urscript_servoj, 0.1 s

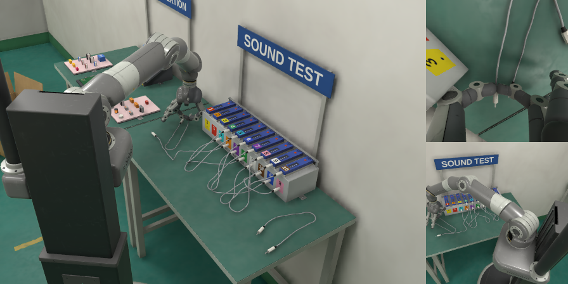R joints 25 79 21 50 -41 64 -111, 757 -190 837, 0 3 -100, 5 100 3, 0, tips 0 -13 158, 30 111 167, 0 8 160, -30 113 166. Torso joints 888. Base. Camera -973 -443 1912, 82 7 -57, 9 -100 1
servoj([0.4377, 1.3826, 0.3737, 0.8640, -0.7172, 1.1243, -1.9374])
rq_move(255)
set_thumb([0.000, -0.013, 0.158])
set_index([0.030, 0.111, 0.167])
set_middle([0.000, 0.008, 0.160])
set_ring([-0.030, 0.113, 0.166])
set_torso([0.888])
set_base([0.000, 0.000, 0.0000])

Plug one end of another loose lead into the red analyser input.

servoj([0.4392, 1.3668, 0.3738, 0.8750, -0.7163, 1.1340, -1.9400])
set_thumb([0.000, -0.012, 0.157])
set_middle([0.000, 0.006, 0.159])
set_ring([-0.030, 0.111, 0.168])
set_base([0.000, 0.000, 0.0002])
